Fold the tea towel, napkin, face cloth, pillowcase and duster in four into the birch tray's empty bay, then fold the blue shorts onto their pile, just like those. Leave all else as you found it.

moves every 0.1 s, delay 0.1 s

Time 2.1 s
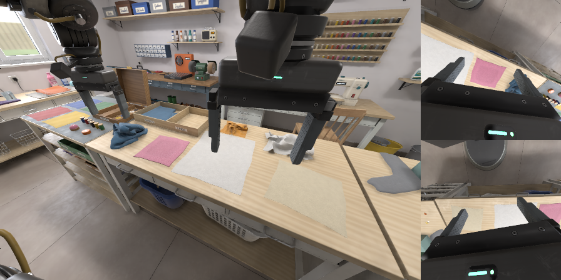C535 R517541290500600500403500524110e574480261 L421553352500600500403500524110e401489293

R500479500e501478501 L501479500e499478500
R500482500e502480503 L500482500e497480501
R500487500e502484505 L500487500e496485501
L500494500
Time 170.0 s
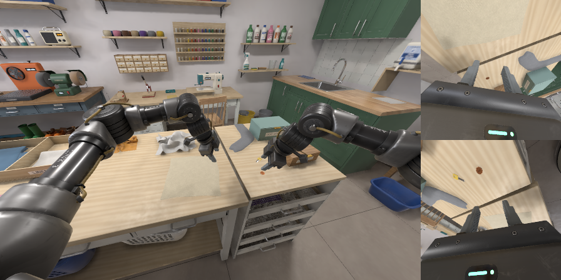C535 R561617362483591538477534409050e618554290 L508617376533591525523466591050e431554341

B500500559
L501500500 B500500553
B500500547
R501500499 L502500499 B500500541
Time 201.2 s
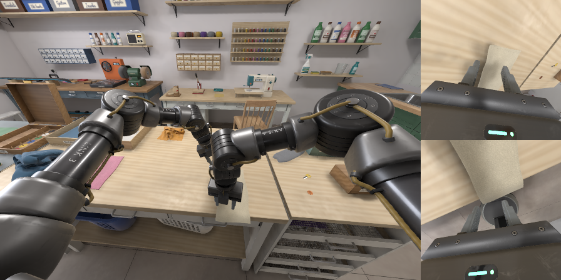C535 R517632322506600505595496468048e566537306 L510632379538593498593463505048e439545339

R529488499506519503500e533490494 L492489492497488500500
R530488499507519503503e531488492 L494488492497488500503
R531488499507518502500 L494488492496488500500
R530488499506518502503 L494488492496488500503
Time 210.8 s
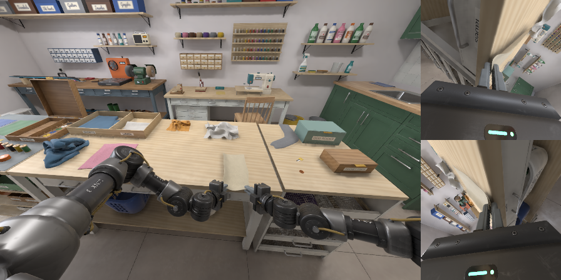C535 R545650353466548581494585447006e628597275 L520650356550548572505415553007e427591335

R500500498 L500500498
R500501498 L500501498
hold
hold
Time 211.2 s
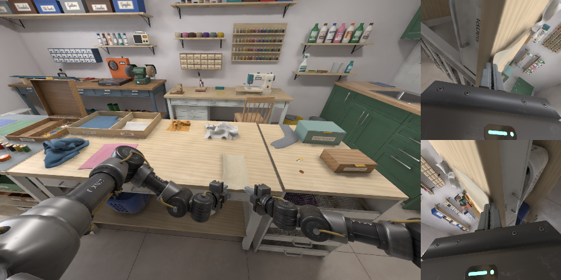C535 R545650353466547581494585448002e628598274 L520650355550548572505415553002e428591336

hold
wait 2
R500490502499500500500 L500491502
R501480505498500500500 L500481504499500500500
R501473507e504474510 L500474506498500500500e479501496
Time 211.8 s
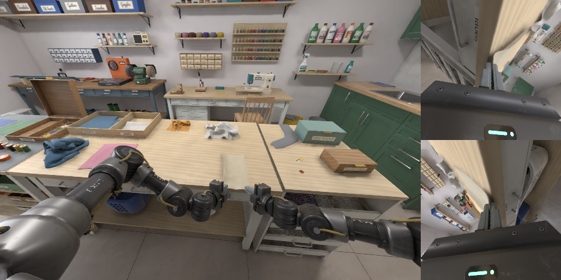C535 R545648353466548581494585447002e628597274 L521648356550548572505415553002e427591336

R501474507498500499500e503474510 L499474506498500500500e481505495
R500474506e502476509 L500473507498500500500e486507495
R501474507498500500500 L500474507
R501472509498500500500 L500471511498501501500
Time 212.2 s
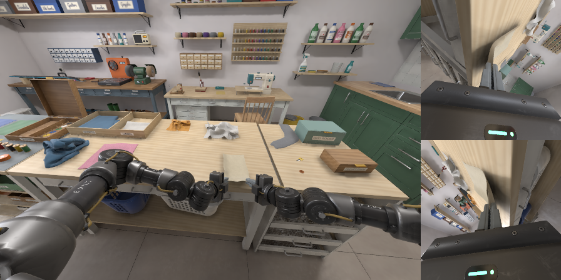C535 R545638356466550580495584446002e630588278 L521637358550550571505417555002e420592334

R501469513498500500500 L501470513
R501467515498501500500 L500468516e509486507
R502468515 L500469516499501501500
R502468514498501500500 L501468516498501501500
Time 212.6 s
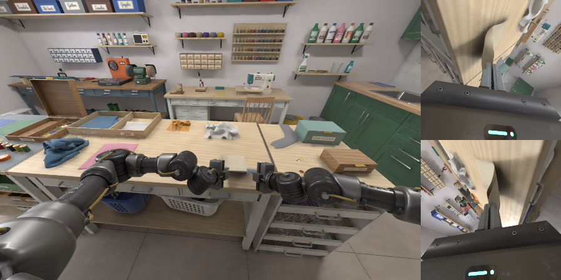C535 R546625361466552579494582443002e629577281 L521625363551551570506417556002e421591334

R501468514498501500500e494469510 L501468515
R501467514 L501467515498500501500
R501467514498502500500 L501467516
R502467514 L501467516498501501500
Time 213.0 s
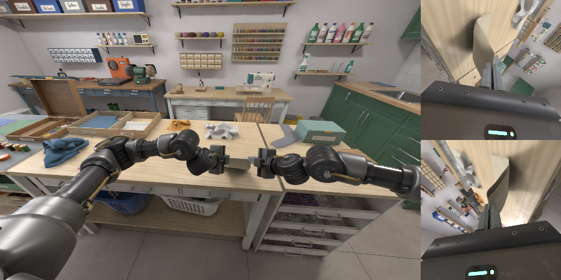C535 R546612367467553578493581442002e627566285 L522612369551553568507419558002e424580338

R501467513 L501468514
R501466509499501499500 L500467510499501500500
R500466503499502500500e493471503 L500466505499501500500e501472503
R500466499499502500500 L500465501500502500500e501471501
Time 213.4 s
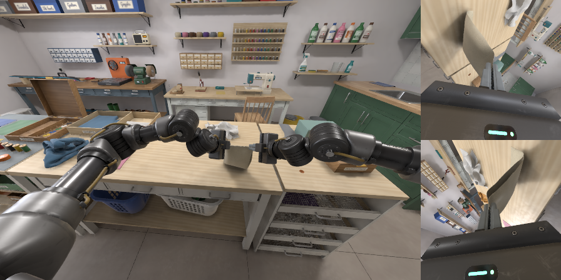C535 R547599371468554578492580441002e625556287 L522599374552555566508420560002e425570339

R500466498499502500500 L500465500500502500500e501472501
R501465498499502500500 L500466500499502500500e498465499
R501465500499502500500 L500465501499502500500e498462498
R500465500499502500500 L500465501e498466497
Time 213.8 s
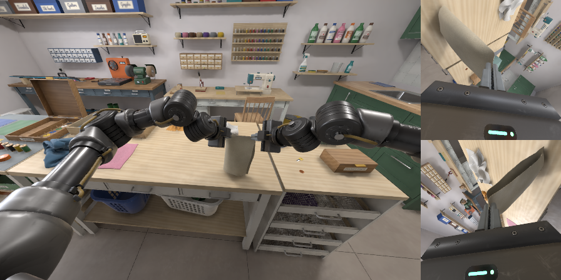C535 R547586371470555578490579440002e623545287 L522586375554555564510421560002e426559340

R499466498499502499500 L499466499499502501500e499469496
R499466492500503499500 L498466494500502501500e497464494
R498467486500503500500 L498466489500502500500e494460491
R498466483500503500500 L498466485500502500500e493459489
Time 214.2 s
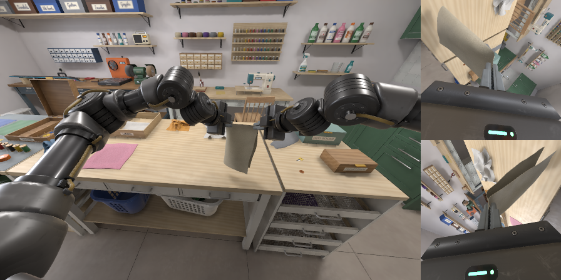C535 R546572369473556578488579440002e620535286 L522572373555556562512421560002e425545338

R498466482 L497466484500503500500e494465489
R498466483500502499500 L497466485500503500500e494465487
R497469484500503500500 L498469486e495468487
R498479490 L498479491500501501500
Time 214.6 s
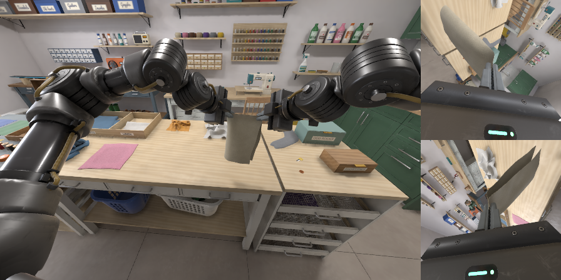C535 R545559362475555579486579440002e618524282 L521559368558555560513421560002e422530334

hold
hold
hold
hold
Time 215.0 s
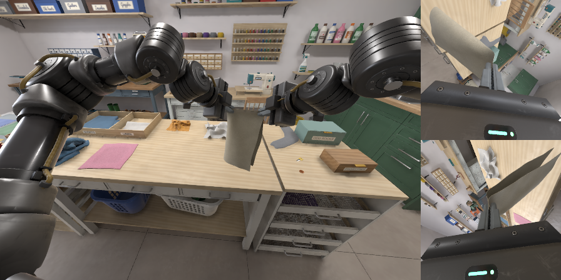C535 R545555360476555580485579441002e617520281 L521555366558556560514421560002e421525331

hold
B500500501
L500499499500500500500 B500500505
R501500500 B500500513
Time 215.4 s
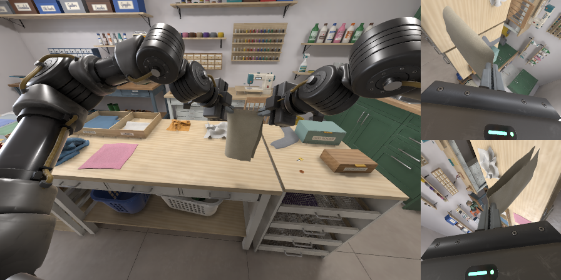C535 R545555360476555580485579441002e617520281 L521555366558556560514421560002e422525332

B500500521
R498500500 L498500501 B500500529
L497500500 B500500536
L497500500 B500500543
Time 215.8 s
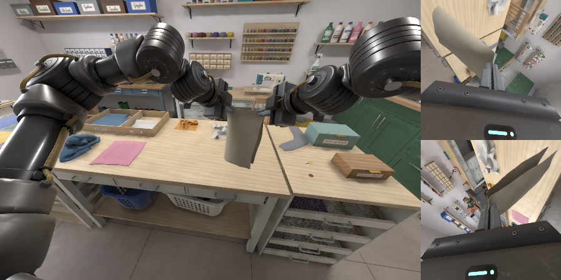C535 R545555360476555580485579441002e618520279 L521555366558556560514421560002e423525332

B500500549
B500500555
R499500500 B500500561
B500500567
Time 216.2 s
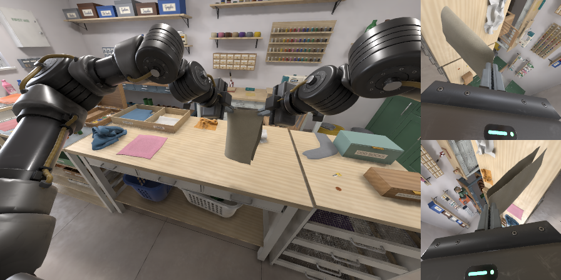C535 R545555360476555580485579441002e617520281 L521555366558556560515421560002e421525331

B500500572
L498499499 B500500576
L498499499 B500500580
B500500582
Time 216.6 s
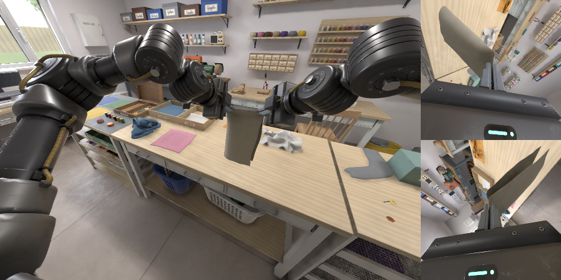C535 R544555360476556580485579440002e617520281 L520555366558556560515421560002e421525331

B500500585
B500500585
R500499500 B500500588
B500500587
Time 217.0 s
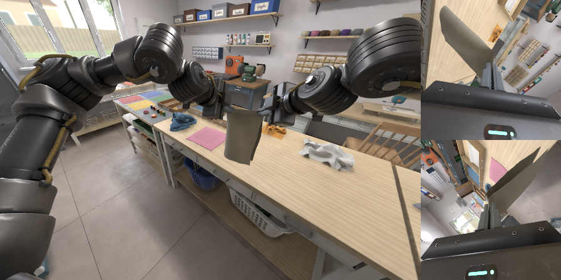C535 R544555360476555580485579440002e617520281 L520555366558556560515421560002e421525331

B500500587
B500500586
B500500584
B500500581
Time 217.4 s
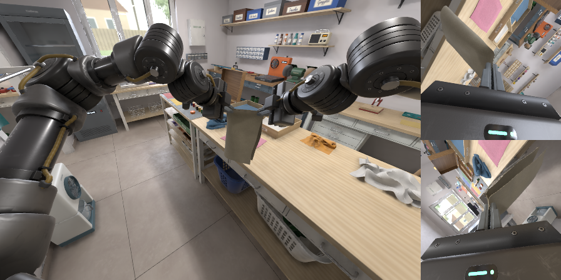C535 R544555361476556580485579440002e619520277 L520555366558556560515421560002e424525333

B500500579
B500500574
B500500569
R501500498 B500500565
